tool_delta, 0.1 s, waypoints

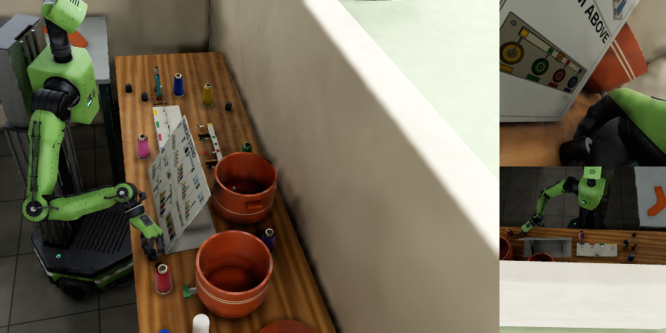R -212 1291 908, -1 91 -42, 85 -21 -48, 23, tips 15 27 124, 24 66 125, 6 65 125, -10 40 61. Camera 1316, 6 69 72, 100 -9 0

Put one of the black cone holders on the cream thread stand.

R499501497500500500486t501512497i499492498m500494498r500501497
